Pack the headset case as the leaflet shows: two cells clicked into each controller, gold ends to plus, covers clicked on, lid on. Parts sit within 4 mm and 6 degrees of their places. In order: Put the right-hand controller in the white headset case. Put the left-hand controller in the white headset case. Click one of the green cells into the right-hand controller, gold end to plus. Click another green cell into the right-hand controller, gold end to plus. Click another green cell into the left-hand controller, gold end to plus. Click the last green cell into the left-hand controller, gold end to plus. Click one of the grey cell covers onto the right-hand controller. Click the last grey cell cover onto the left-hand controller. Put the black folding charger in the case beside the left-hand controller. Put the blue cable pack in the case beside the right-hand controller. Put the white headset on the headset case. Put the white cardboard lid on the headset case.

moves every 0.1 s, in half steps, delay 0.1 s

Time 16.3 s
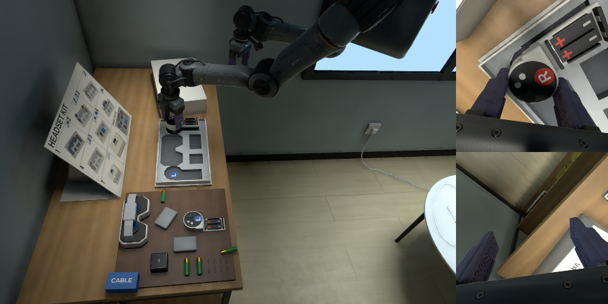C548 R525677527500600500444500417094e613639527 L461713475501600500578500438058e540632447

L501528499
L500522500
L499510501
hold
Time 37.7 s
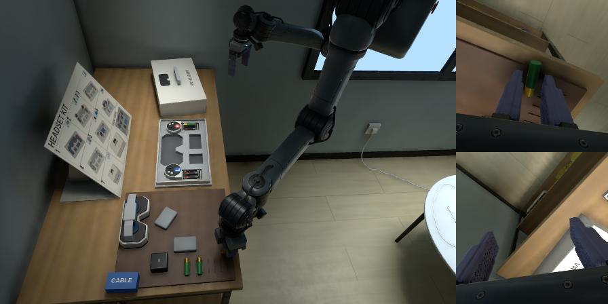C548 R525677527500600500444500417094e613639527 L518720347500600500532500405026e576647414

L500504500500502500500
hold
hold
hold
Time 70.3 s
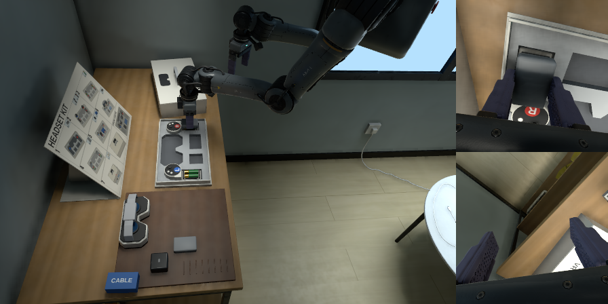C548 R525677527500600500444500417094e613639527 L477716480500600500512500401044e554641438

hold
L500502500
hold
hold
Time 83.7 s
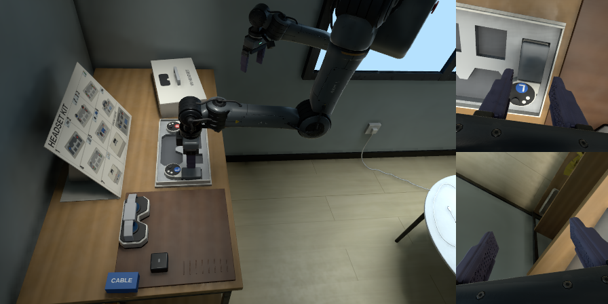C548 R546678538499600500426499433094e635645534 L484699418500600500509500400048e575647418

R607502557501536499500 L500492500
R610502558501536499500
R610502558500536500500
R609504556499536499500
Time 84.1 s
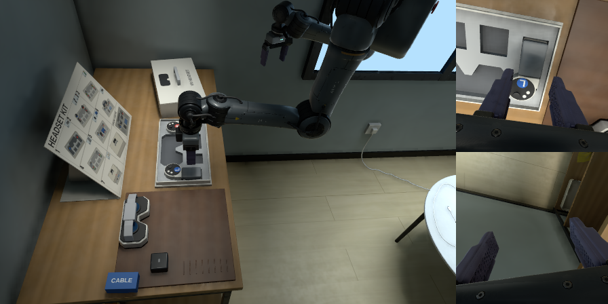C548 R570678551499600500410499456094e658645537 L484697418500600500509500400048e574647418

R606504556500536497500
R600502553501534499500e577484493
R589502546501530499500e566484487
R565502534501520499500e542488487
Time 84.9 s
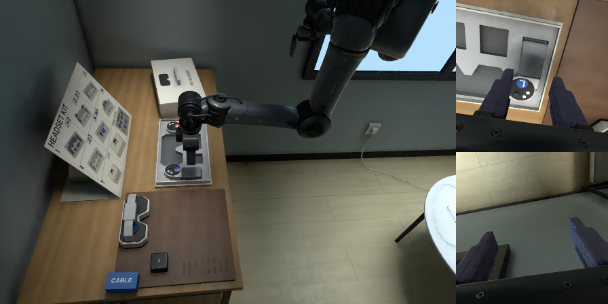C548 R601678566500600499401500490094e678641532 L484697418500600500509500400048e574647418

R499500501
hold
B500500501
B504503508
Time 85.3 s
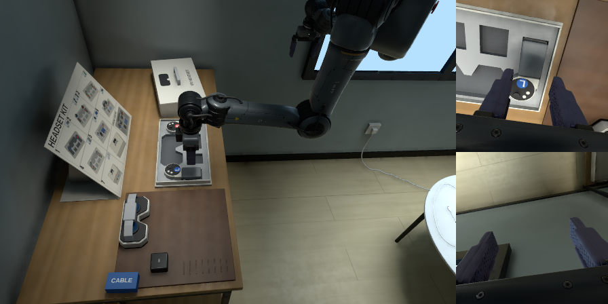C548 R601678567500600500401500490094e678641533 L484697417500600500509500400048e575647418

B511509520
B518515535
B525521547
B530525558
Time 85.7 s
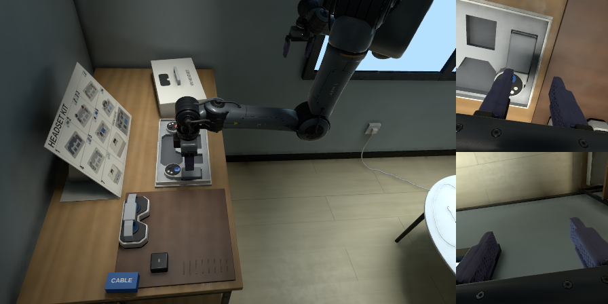C548 R586678564500600500402500482094e662641537 L481697406500600500517500401048e570647412

B533528565
B535531569
B535532570
B534530569
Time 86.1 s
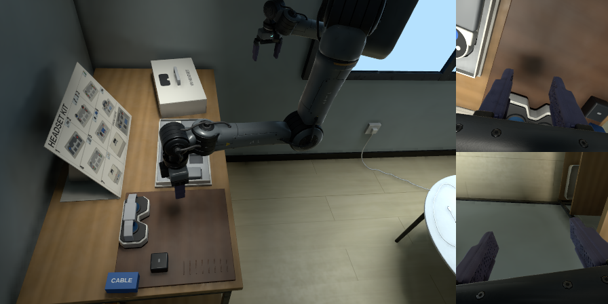C548 R546678551500600500407500462094e625641540 L476697375500600500536500407048e562647399

B532528564
B528524556
B522519545
B516514533
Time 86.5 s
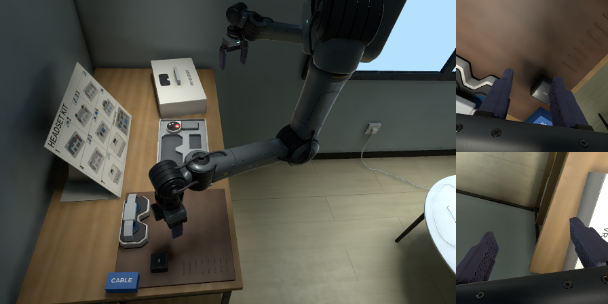C548 R513678532500600500416500445094e595641537 L477696346500600500553500415048e558647387

B510508519
hold
hold
hold
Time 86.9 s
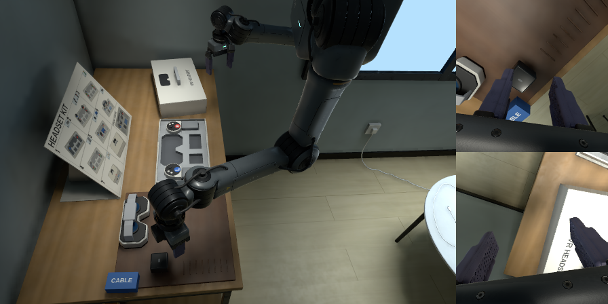C548 R505678526500600500419500441094e590641536 L479697339500600500557500418048e557647384

hold
hold
R500500500
hold
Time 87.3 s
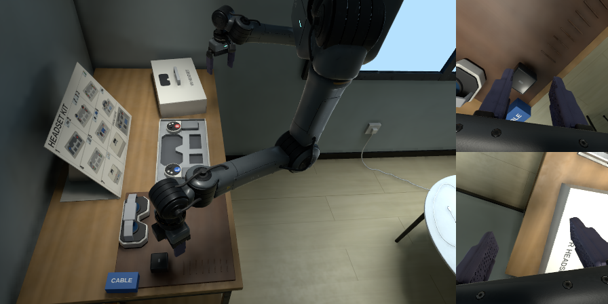C548 R506678526500600500419500441094e590641536 L479697339500600500557500418048e557647384

hold
L489510497500514500513
L476522492500530500500
L461538486500550500500
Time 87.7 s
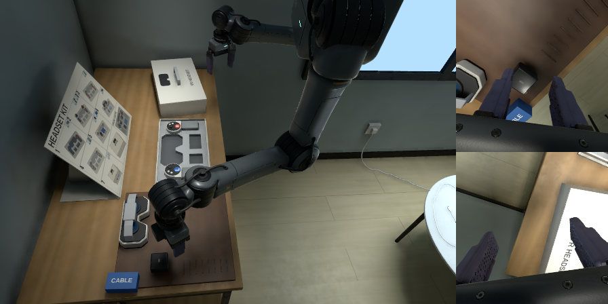C548 R506678526500600500419500441094e590641536 L477698338500600500551500414048e555647383

L450550483500564500500
L458544486500552500500
L476532492500530503500
L492520497500514503500
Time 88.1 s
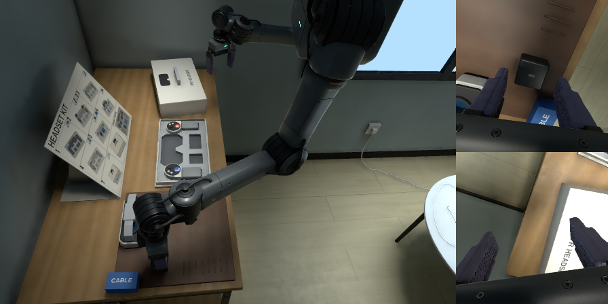C548 R506678526500600500419500441094e590641536 L468708335501600500514500401061e547646379

L497510500
hold
L500500500500500500500
hold
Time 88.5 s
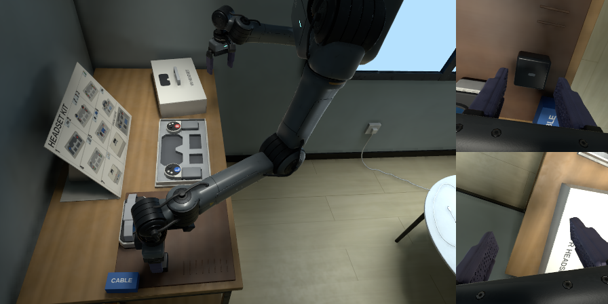C548 R506678526500600500419500441094e590641536 L468710335500600500510500401061e546645379

hold
L501520501500498500500
L501538501500496500500
L500538500500496500500
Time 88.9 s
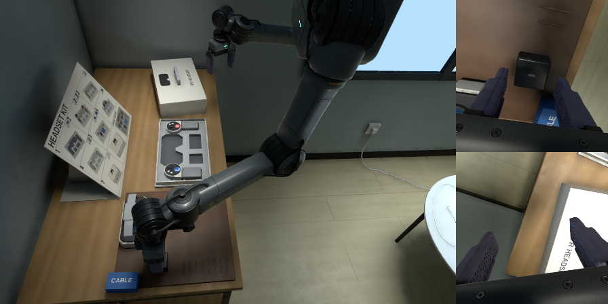C548 R506678526500600500419500441094e590641536 L468713335500600500511500401061e546645379

L500528500500498500460
L500516500500502500460
L500506500500502500460
hold
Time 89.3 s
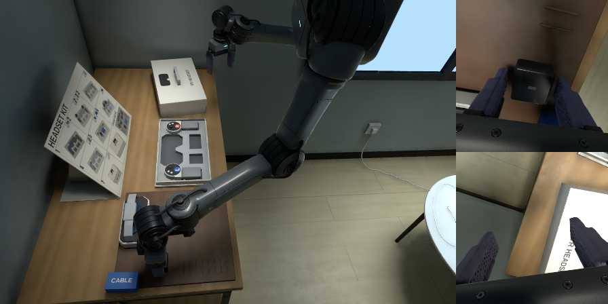C548 R506678526500600500419500441094e590641536 L468718335500600500512500401061e546645378

L500498500500500500460
L500500500500500500460
L500500500500500500490
L500498500500500500490
L500500500500500500490
hold
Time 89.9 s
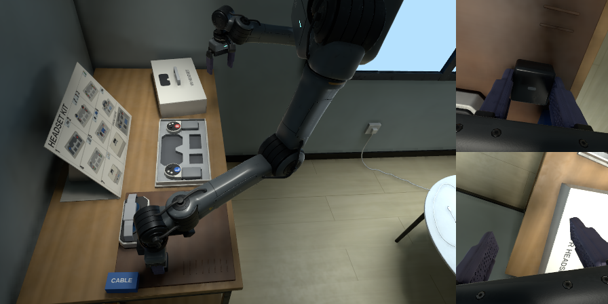C548 R506678526500600500419500441094e590641536 L468718335500600500512500401047e546645378

hold
L500484500
L501466504
L504452526
L508444551
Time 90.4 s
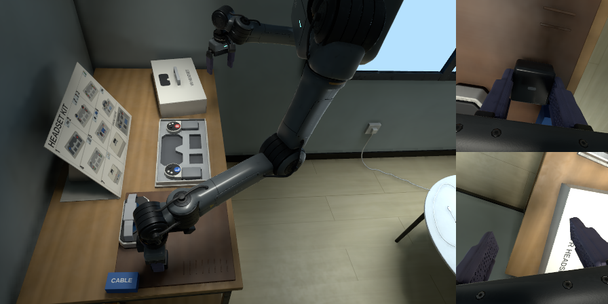C548 R506678526500600500419500441094e590641536 L468712337500600500512500401047e548646380

L516460585
L523482610500502500500
L524496623
L522500625
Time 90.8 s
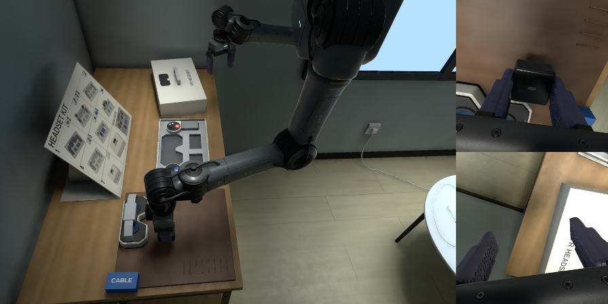C548 R506678526500600500419500441094e590641536 L473706360500600500511500401047e559647387

L522500622
L524500623
L524500623
L522500625
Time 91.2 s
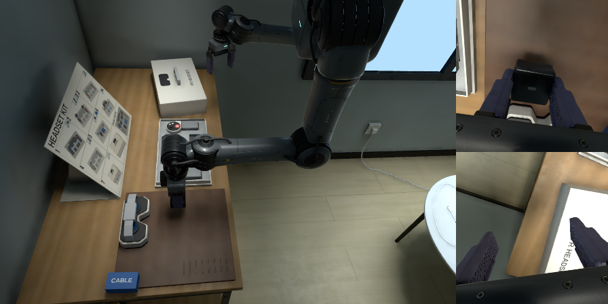C548 R506678526500600500419500441094e590641536 L478706388500600500511500401047e569647387

L521500623
L521500623
L522500622
L523502619
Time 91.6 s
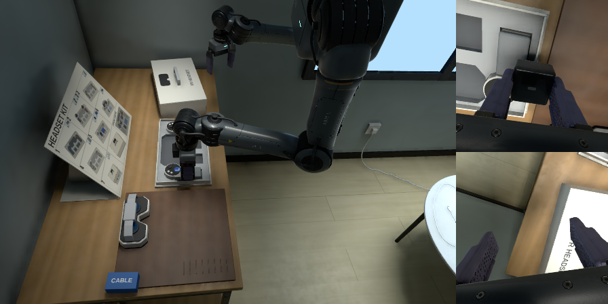C548 R506678526500600500419500441094e590641536 L483706416500600500511500401047e568647384

L520506607
L515510589
L508514557
L504514529
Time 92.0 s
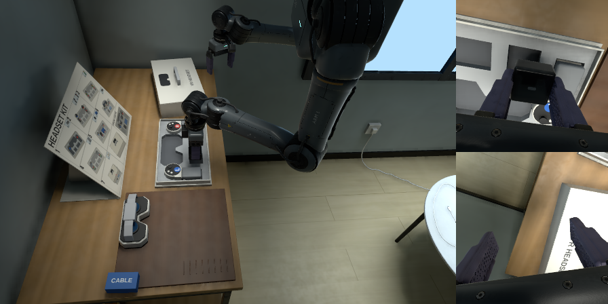C548 R506678526500600500419500441094e590641536 L487708435500600500511500401047e563647386

L501510510
L500506503
hold
hold
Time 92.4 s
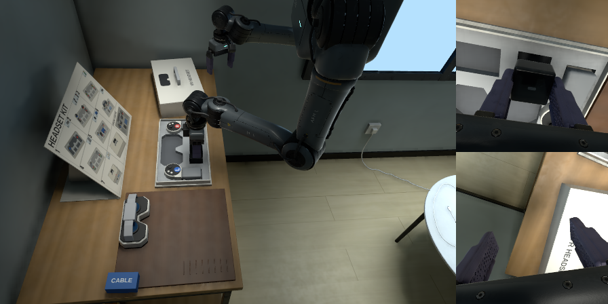C548 R506678526500600500419500441094e590641536 L487710437500600500511500401047e563647387

hold
L500516500
L500530500
L501532499
L500528500
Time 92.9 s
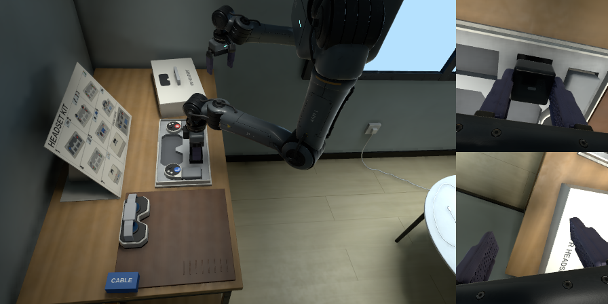C548 R506678526500600500419500441094e590641536 L487714437500600500511500401047e563647388

L500524500
L500520500
L500512500
hold
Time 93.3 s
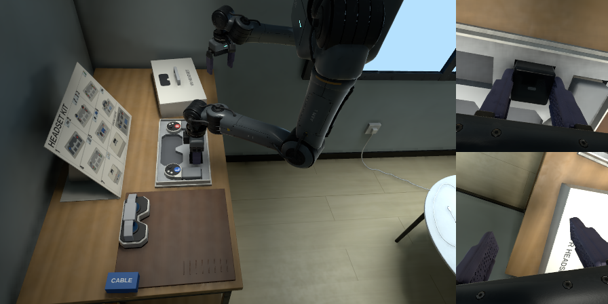C548 R506678526500600500419500441094e590641536 L487719436500600500511500401047e563647389

hold
L500502500500500500510
L500502500500500500505
hold
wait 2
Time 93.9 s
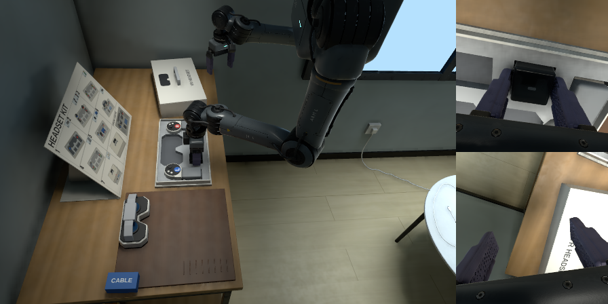C548 R506678526500600500419500441094e590641536 L487719436500600500511500401052e563647389

hold
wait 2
L500480500
L500458497
L493434480
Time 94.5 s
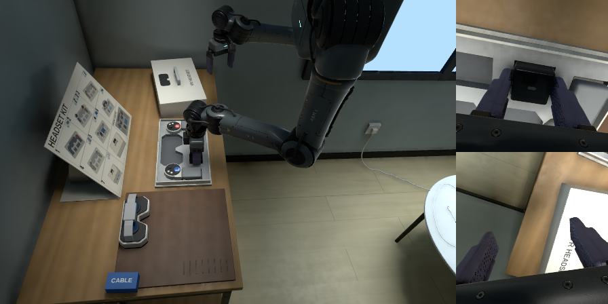C548 R506678526500600500419500441094e590641536 L487716436500600500511500401052e563647388

L484418458
L472428423499502499500
L460450394499504499506
L455474377
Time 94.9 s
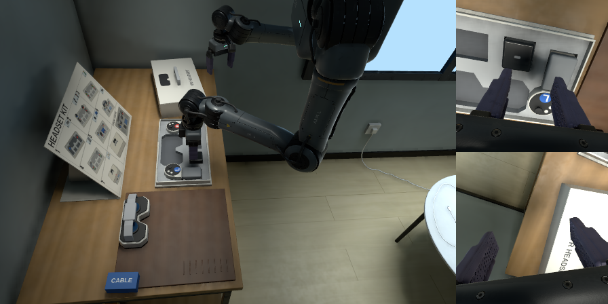C548 R506678526500600500419500441094e590641536 L483701424500600500510500400052e565647385

L454490373500502500500
L454498373
L452500371
L452500371499502501500
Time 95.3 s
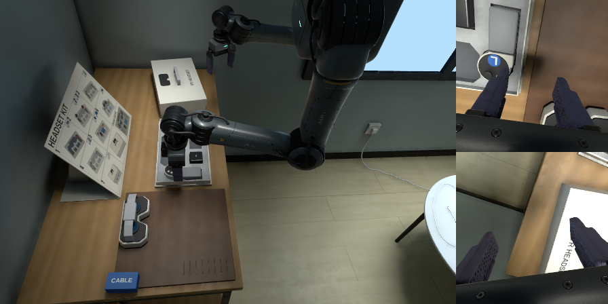C548 R506678526500600500419500441094e590641536 L473698395500600501508501400058e561647388

L452500371
L452500371499502499500
L451500370499502499500
L451500370499504501500
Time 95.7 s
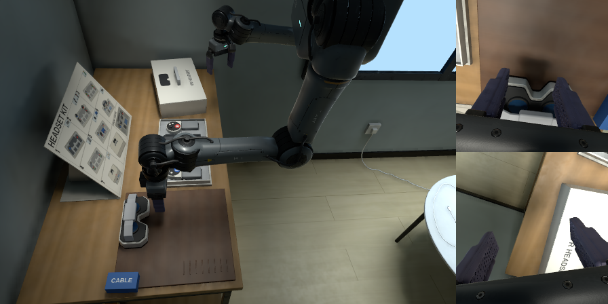C548 R506678526500600500419500441094e590641536 L462698367501600501507501400058e548646385

L454500370
L454504373
L452510374499502501500
L459526387
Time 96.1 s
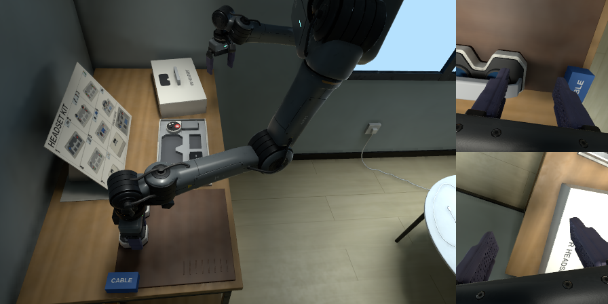C548 R506678526500600500419500441094e590641536 L452699338500600501505501400058e532641374

L466540407
L479544444
L492536475
L498524494
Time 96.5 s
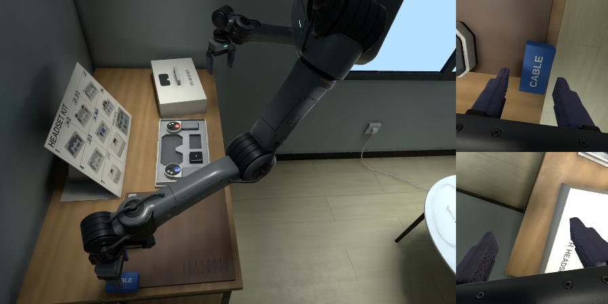C548 R506678526500600500419500441094e590641536 L445707321500600501504500400058e523634364

L500512500
hold
hold
L500500500500502500500
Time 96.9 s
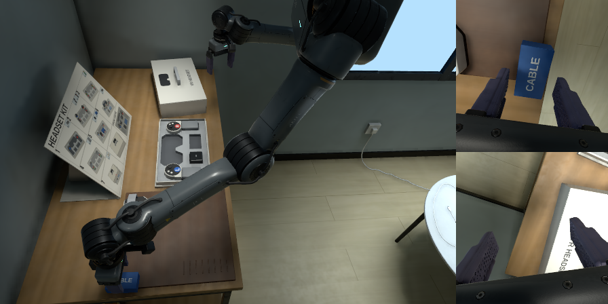C548 R506678526500600500419500441094e590641536 L445710321500600500504500400058e522634364

hold
L499502499500500500500
L500520500500498500500
L501536499500496500500
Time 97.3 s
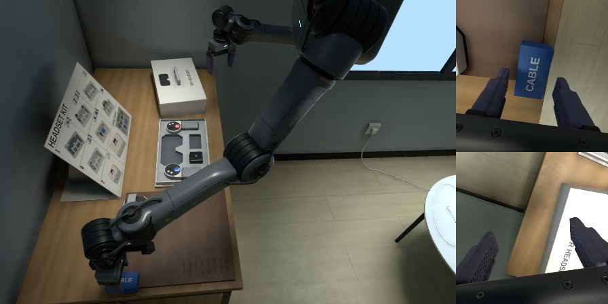C548 R506678526500600500419500441094e590641536 L445710321500600500504500400058e522633364

L500538500
L500530500500498500460
L500516500500500500460
L500506500500502500460
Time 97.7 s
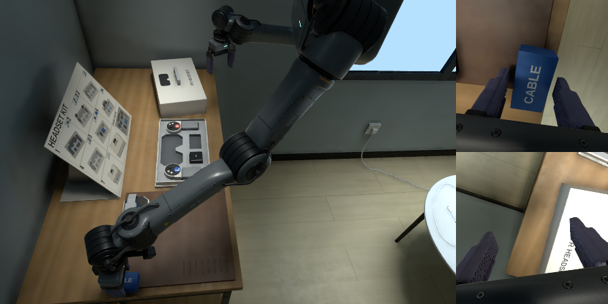C548 R506678526500600500419500441094e590641536 L446718321500600500506500400058e519632362

hold
hold
L500498500500500500460
L500500500500500500490
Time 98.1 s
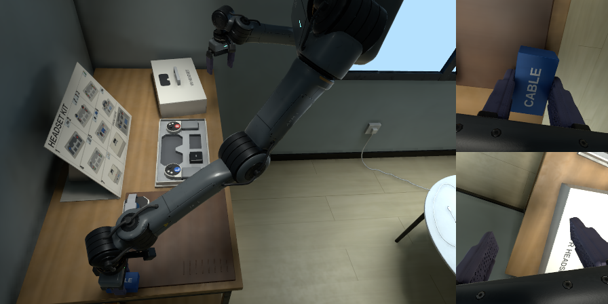C548 R506678526500600500419500441094e590641536 L446718321500600500505500400042e519632362

L500500500500500500490
L500500500500500500490
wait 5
L500482500
L500460503
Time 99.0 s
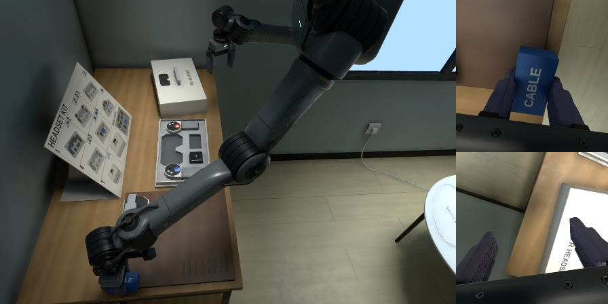C548 R506678526500600500419500441094e590641536 L446718321500600500505500400042e520632362

L503432516500496500500
L511410536500488500500
L520414568500476500500
L528434598500468500500
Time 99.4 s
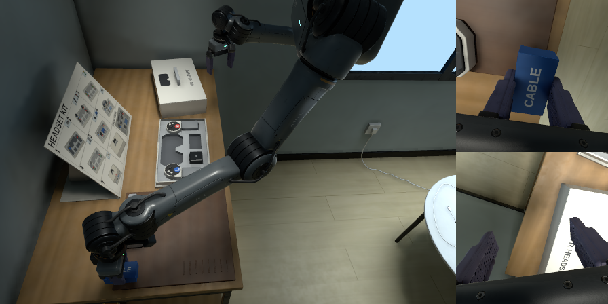C548 R506678526500600500419500441094e590641536 L447701326499600500512500401042e529639371

L533462618500462497500
L535484627500458497500
L535496630501456499500
L536500631503456500500
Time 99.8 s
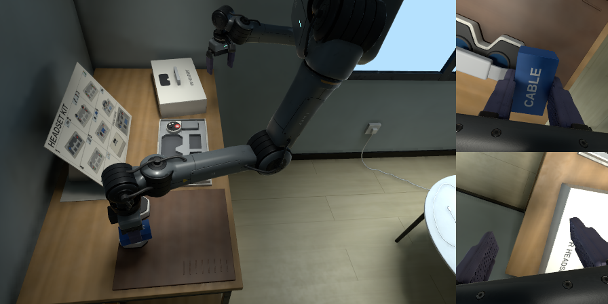C548 R506678526500600500419500441094e590641536 L454693352500600499541499409042e542645381

L538502630500456500500
L538502630500456500500
L536500628501458499500
L536500628501458499500
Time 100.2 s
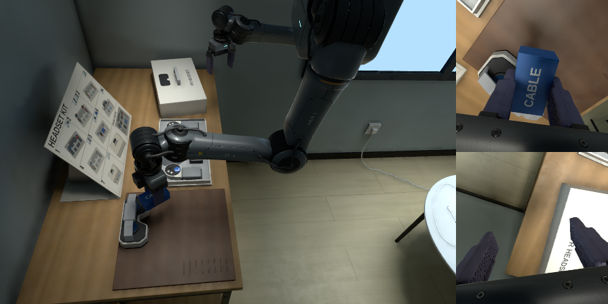C548 R506678526500600500419500441094e590641536 L463694381500600499569499427042e553647382

L535502627500456500500
L535502627501456501500
L535500630503456500500
L535500630501458499500
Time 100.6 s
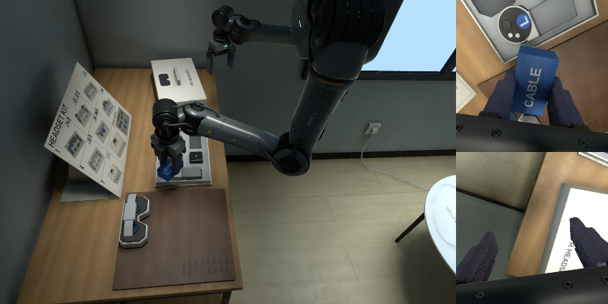C548 R506678526500600500419500441094e590641536 L471694410500600500589500454042e553647381

L535500627500458500500
L535502627500456500500
L535512627501456499500
L534526622501460499500
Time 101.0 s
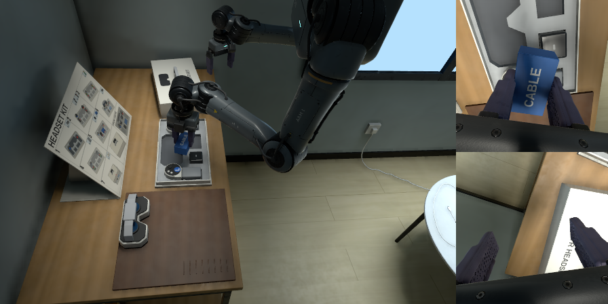C548 R506678526500600500419500441094e590641536 L479694438500600499599500486042e546646388

L528546601500468500500
L521560572501476501500
L513556539501486501500
L505540514500494500500
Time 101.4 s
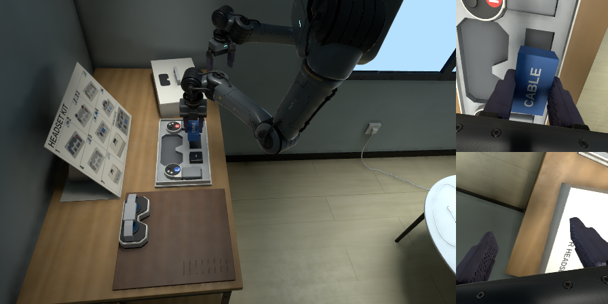C548 R506678526500600500419500441094e590641536 L485705458501600500600499509042e548645402

L499522501
L500510500
hold
hold
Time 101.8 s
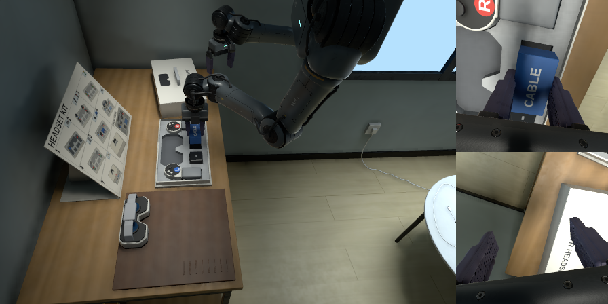C548 R506678526500600500419500441094e590641536 L485709459501600500599499511042e549645404

L499500499
hold
hold
hold
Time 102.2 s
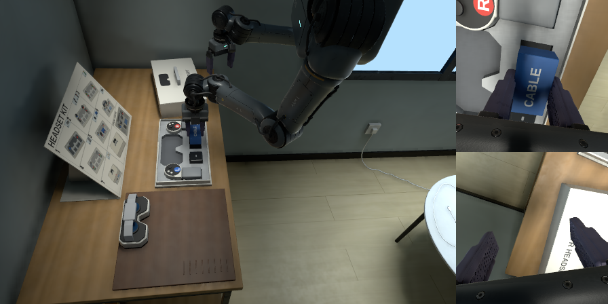C548 R506678526500600500419500441094e590641536 L485709459501600500599499511042e550645404

Le504502486
hold
Le506504486
L500508503501500501500
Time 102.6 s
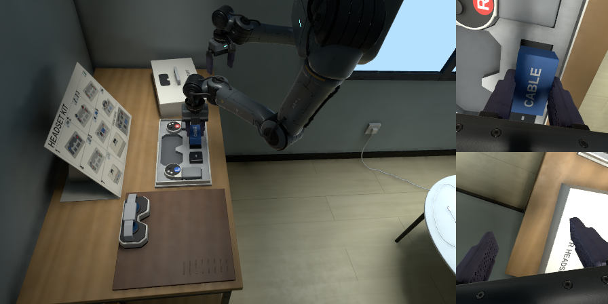C548 R506678526500600500419500441094e590641536 L485709459501600500599500510042e550645402

L499524501
L501532501
L501530501
L499528499
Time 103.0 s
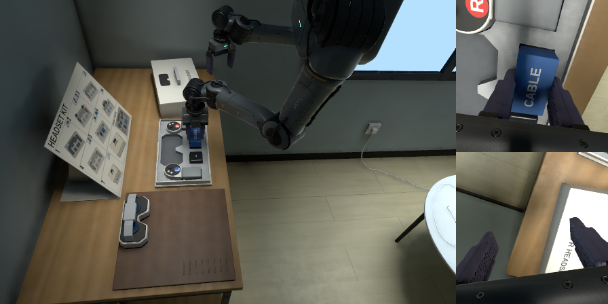C548 R506678526500600500419500441094e590641536 L485716459500600500599500510042e552645404

L500524500
L501514501
L500504500
hold
